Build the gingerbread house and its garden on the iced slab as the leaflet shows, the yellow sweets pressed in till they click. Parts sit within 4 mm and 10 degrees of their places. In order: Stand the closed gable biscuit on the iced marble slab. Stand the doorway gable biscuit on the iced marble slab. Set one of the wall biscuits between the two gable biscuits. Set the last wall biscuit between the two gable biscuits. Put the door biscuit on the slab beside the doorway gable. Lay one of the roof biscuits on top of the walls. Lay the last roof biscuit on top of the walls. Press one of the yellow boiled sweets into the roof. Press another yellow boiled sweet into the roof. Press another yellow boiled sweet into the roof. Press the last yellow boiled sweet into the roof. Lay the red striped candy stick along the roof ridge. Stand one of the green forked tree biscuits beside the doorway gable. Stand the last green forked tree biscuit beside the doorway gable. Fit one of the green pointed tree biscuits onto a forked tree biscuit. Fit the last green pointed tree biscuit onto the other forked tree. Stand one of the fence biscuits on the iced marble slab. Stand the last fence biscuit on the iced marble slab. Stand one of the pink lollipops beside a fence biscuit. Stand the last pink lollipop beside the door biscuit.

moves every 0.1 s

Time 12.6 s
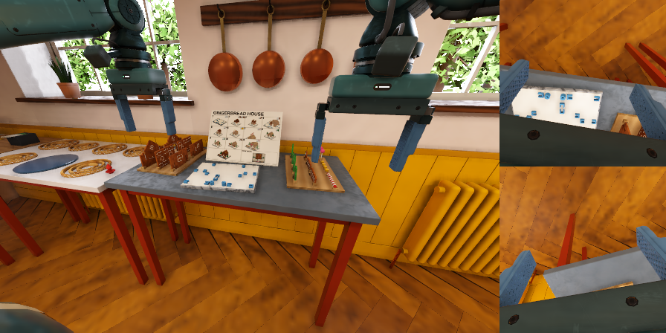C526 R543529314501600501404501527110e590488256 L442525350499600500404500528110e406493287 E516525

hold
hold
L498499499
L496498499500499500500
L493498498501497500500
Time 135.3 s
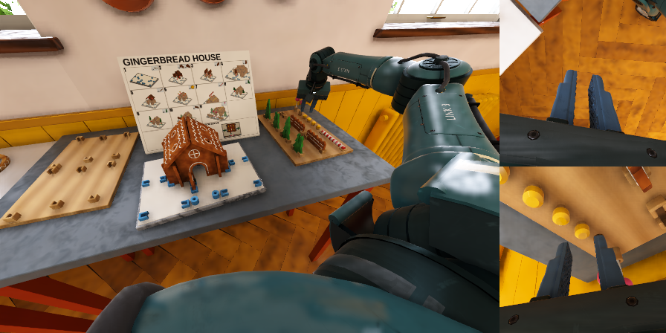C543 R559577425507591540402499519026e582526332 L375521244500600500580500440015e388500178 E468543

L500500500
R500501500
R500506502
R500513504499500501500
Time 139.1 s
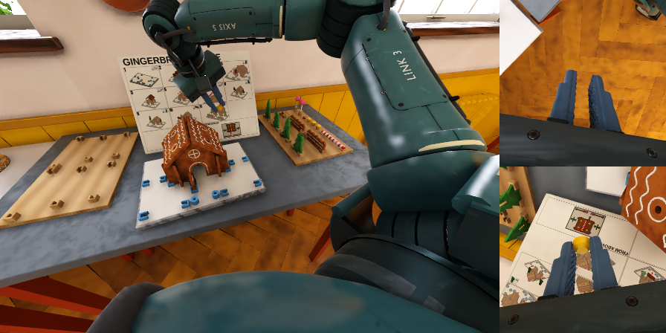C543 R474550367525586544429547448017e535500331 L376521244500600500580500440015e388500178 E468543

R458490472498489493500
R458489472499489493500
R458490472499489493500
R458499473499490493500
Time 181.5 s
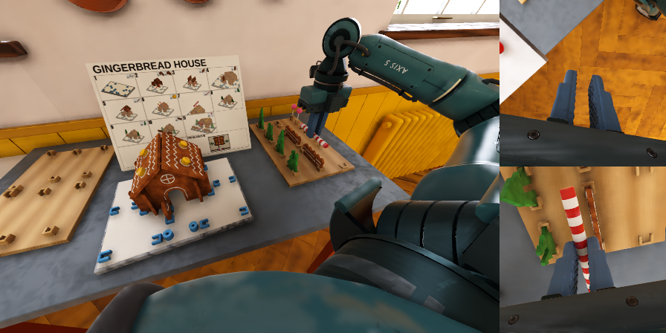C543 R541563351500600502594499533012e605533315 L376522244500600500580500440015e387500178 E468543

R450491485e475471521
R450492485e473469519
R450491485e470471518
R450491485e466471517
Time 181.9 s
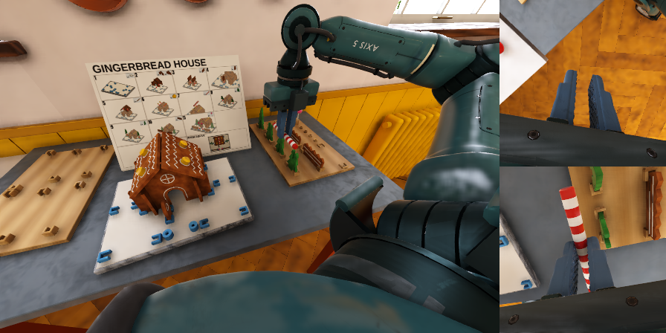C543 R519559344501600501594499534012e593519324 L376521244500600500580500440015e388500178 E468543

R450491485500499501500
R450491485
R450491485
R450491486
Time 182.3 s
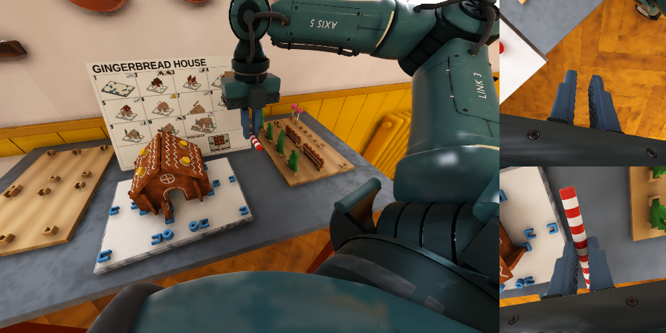C543 R498555337500600501594499534012e575508330 L376521244500600500580500440015e388500178 E468543

R450491485
R450491485e454481503
R451491486500499501500e453482499
R451491485
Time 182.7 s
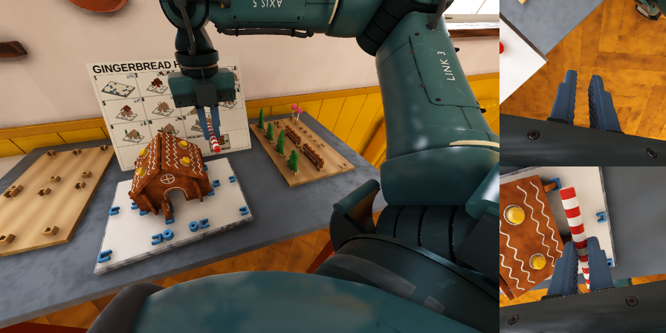C543 R476551330500600501594500535012e554500332 L376521244500600500580500440015e388500178 E468543

R450491485
R450491485
R456495487
R466501490
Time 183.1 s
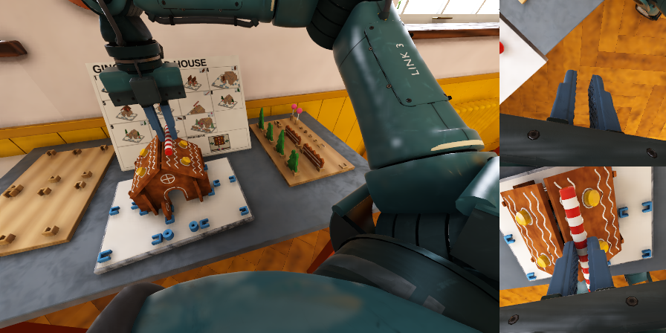C543 R455548323500600500594500535012e533497329 L376521244500600500580500440015e388500178 E468543

R479504494
R491502497
hold
hold
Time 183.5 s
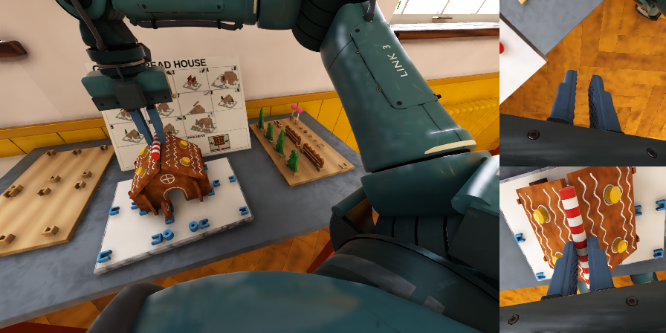C543 R452549322500600501594500535012e527498327 L376521244500600500580500440015e387500178 E468543

hold
R501501501500499500500
R501504501
R501506500501499500500
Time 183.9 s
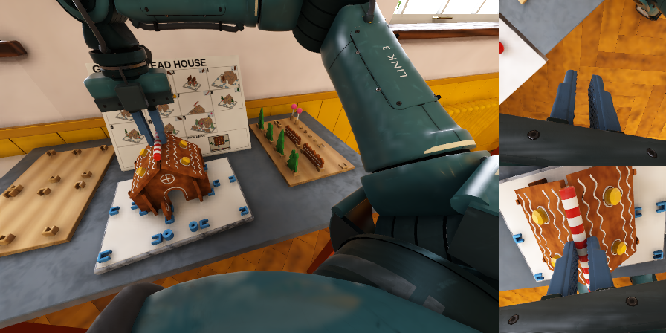C543 R452550322499600501593500536012e527498328 L376521244500600500580500440015e387500178 E468543

R501506500
R500505500
R500505500
R500504500
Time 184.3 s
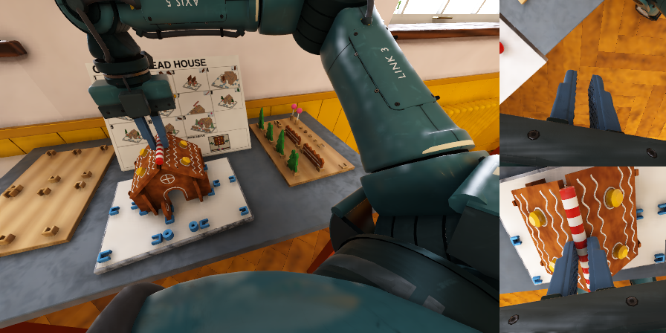C543 R452553322499600501593500537012e527499328 L376521244500600500580500440015e388500178 E468543

R500502500
R500502501
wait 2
R501501500500500500508
hold
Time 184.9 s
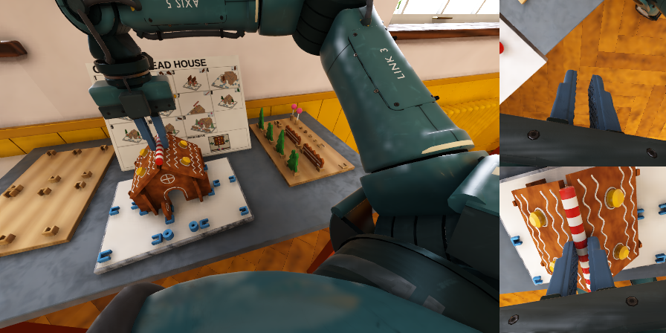C543 R452553322499600501593500536017e527499328 L376521244500600500580500440015e388500178 E468543

hold
hold
hold
hold
R500490501
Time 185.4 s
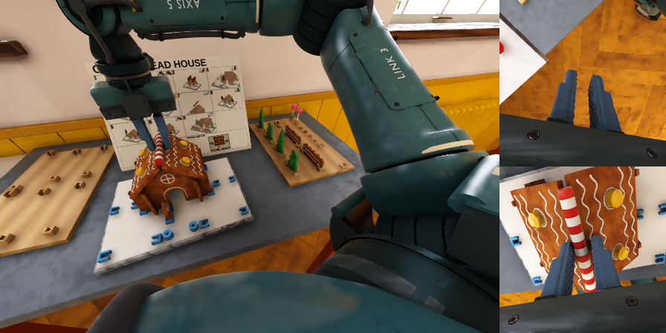C543 R452553322499600501593500536020e527499328 L376521244500600500580500440015e387500178 E468543

R504481504
R517486514
R530498527
R538506534e536505509
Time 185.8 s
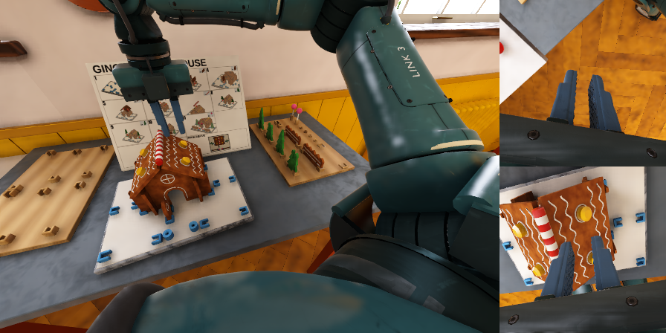C543 R461548331499600501593501537020e535499330 L376521244500600500580500440015e387500178 E468543

R540509535500501499500
R539509534
R539510535500501500500
R540511535
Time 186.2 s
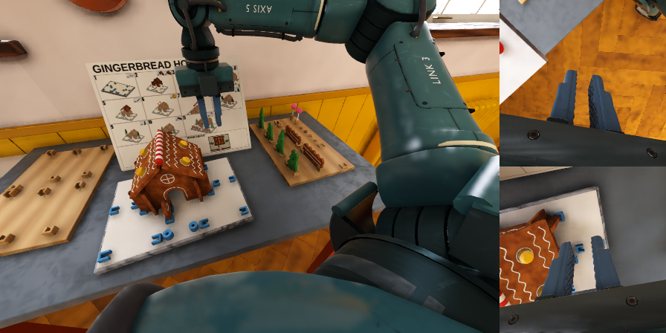C543 R478553346499600501594501535020e551503333 L376521244500600500580500440015e388500178 E468543

R540511535
R539511535500501499500
R539512535
R540512535e524511498
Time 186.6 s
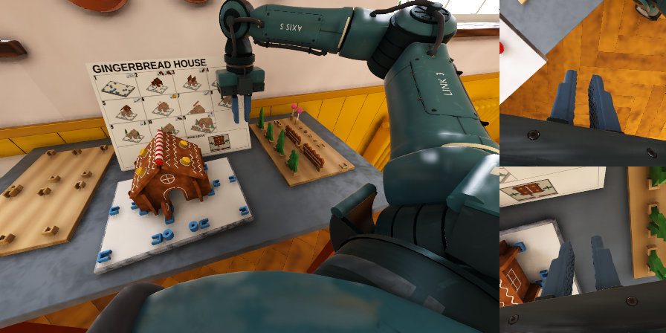C543 R496558362500600501594500534020e564510334 L376521244500600500580500440015e388500178 E468543

R540512535500501500500e522509497
R539512534
R537514533
R532514528
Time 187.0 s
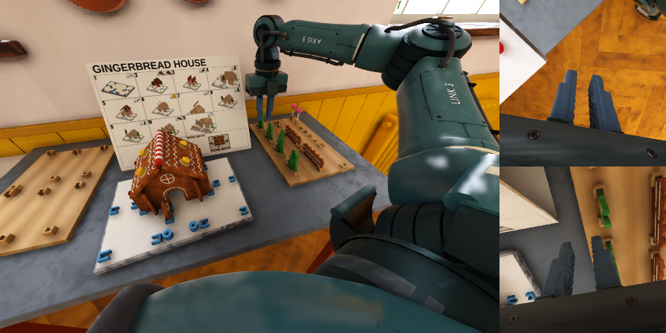C543 R512563377499600501594500534020e573515334 L376521244500600500580500440015e387500178 E468543

R524512522
R513507512
hold
R500500500
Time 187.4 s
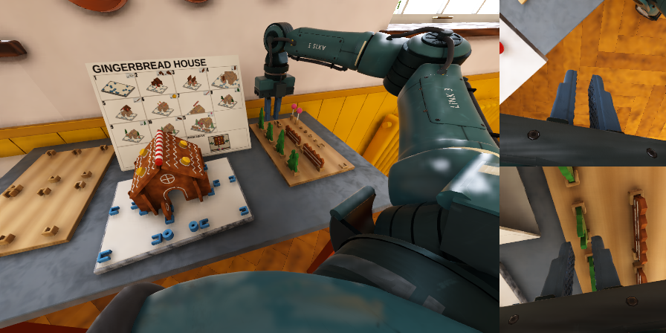C543 R517566382499600501594500534020e575517334 L376521244500600500580500440015e388500178 E468543

R499500500500501500500
hold
R500501499
R500509499
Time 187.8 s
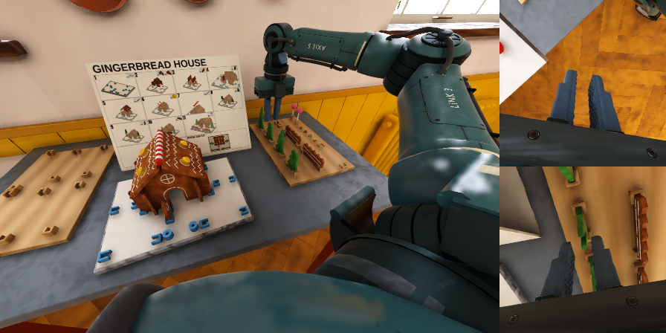C543 R517566382499600501594500533020e575517334 L376521244500600500580500440015e388500178 E468543

R500518499
R499523499
R500523500500500500490
R500521500
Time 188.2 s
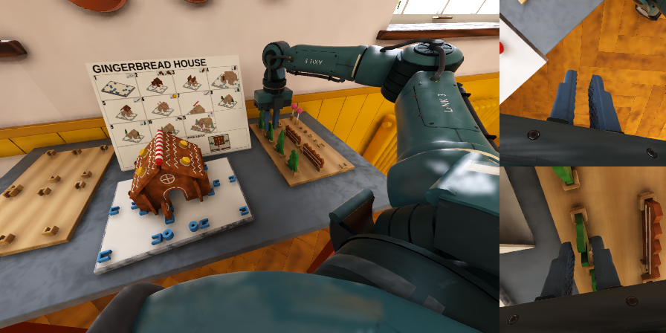C543 R517576382499600501594500533020e576521334 L376521244500600500580500440015e388500178 E468543

R500518500
R500511500
hold
hold
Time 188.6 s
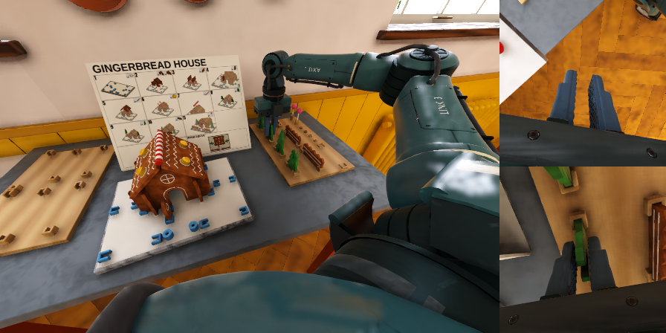C543 R516580382499600501594501533010e576523335 L376521244500600500580500440015e388500178 E468543

hold
hold
hold
R500500500500500500497
hold
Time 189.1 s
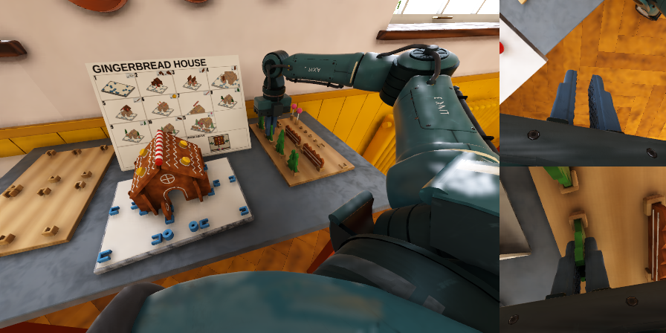C543 R517580382499600501594501533007e576523335 L376521244500600500580500440015e388500178 E468543

hold
hold
R500495500
R500487500
R499476500e498489498
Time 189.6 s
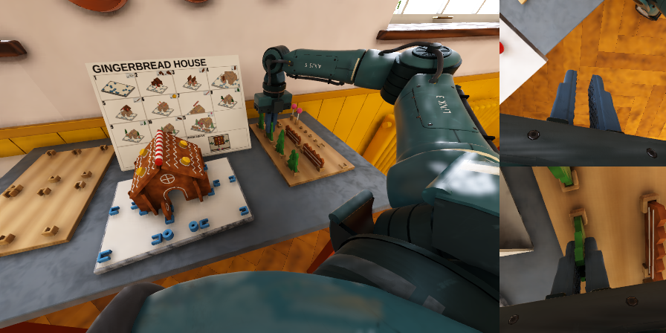C543 R517576382499600501594501533007e576522334 L376521244500600500580500440015e387500178 E468543

R498466498e497485497
R494459495500497500500e494484498
R489454491499494499500e490482498
R481455485499491499500
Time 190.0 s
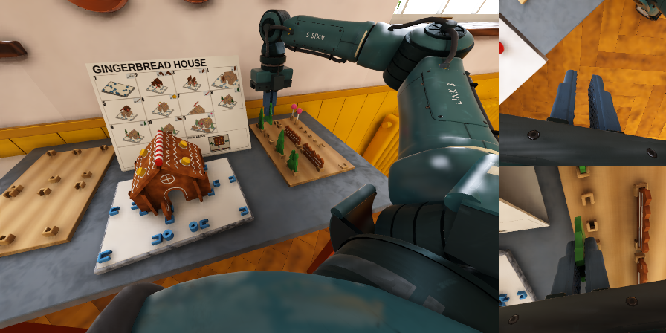C543 R513558379500600500592500538007e573515333 L376522244500600500580500440015e387500178 E468543

R473462478499487499500
R469472474500484498500
R465480472499483498500
R464487471499482499500
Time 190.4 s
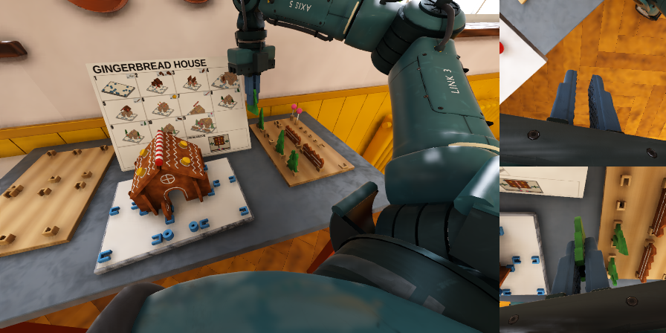C543 R499546367503600500580498560007e565508333 L376522244500600500580500440015e387501178 E468543

R464492470499482499500
R464494470499482499500e474489499
R463495471499482499500e472489498
R464494471499482499500e471491498
